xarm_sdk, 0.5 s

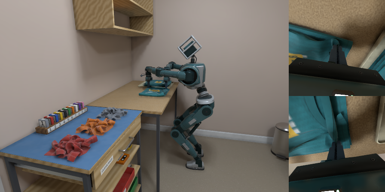R 311 -96 837, 0 9 -100, -2 -100 -9, 4. L 523 -99 837, 0 8 -100, 0 -100 -8, 4. Base. Camera -24 1881 1303, 28 -92 -27, -96 -28 -2
right.set_servo_cartesian([311.4, -96.1, 836.8, -175.1, 0.0, -0.9])
right.set_gripper_position(27)
left.set_servo_cartesian([522.9, -99.5, 837.5, -175.3, 0.3, 0.0])
left.set_gripper_position(27)
base.move(0.0, 0.0, 0.0)

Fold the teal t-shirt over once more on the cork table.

right.set_servo_cartesian([309.9, -103.1, 829.3, -175.1, 0.4, -0.9])
right.set_gripper_position(12)
left.set_servo_cartesian([525.7, -107.3, 829.6, -175.4, 0.1, -0.1])
left.set_gripper_position(17)
